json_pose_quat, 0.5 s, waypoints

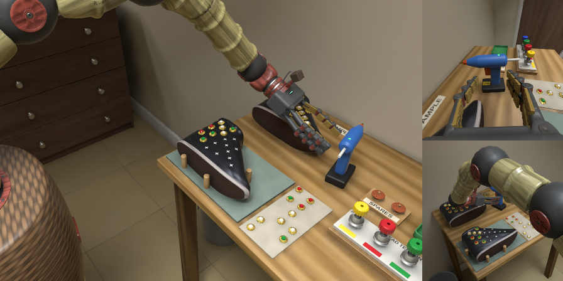R 849 -79 110, 35 -82 -46, -92 -39 -1, 72. Camera 226 -577 694, 38 68 -63, 88 -48 0
{"arm": {"position": [0.849, -0.079, 0.110], "rotation": [0.285, 0.711, -0.472, 0.436], "gripper": 0.072}}

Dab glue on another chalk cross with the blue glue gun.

{"arm": {"position": [0.857, -0.108, 0.095], "rotation": [0.280, 0.718, -0.460, 0.440]}}
